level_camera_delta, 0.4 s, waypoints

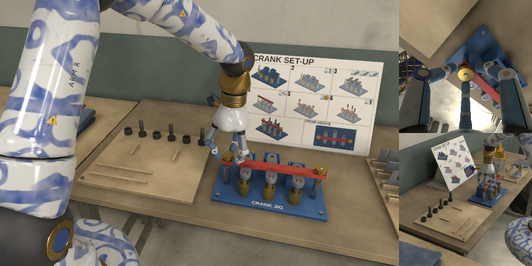R 76 435 571, -1 100 0, 100 1 4, 40, tips 0 -27 146, 24 14 146, -24 14 146. Base. Camera 537, 0 54 84, 100 0 0

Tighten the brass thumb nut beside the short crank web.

R531467493500488500501t500501500i500499500m500500500 B500500500
